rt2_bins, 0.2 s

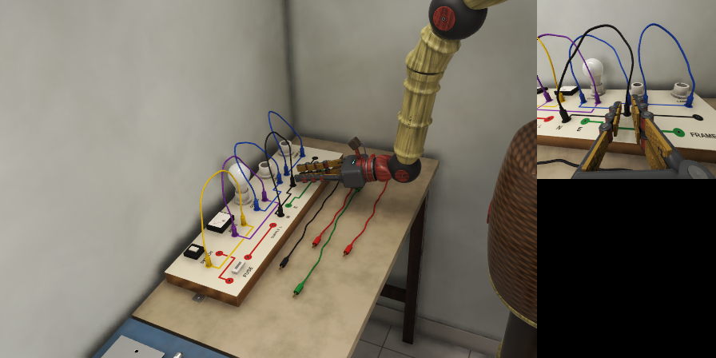R 693 -87 77, 97 12 -23, 12 -99 0, 20. Base. Camera 145 1004 878, 43 -71 -55, -88 -46 -9

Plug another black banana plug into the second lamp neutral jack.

0 101 123 144 123 157 153 216 128 128 128
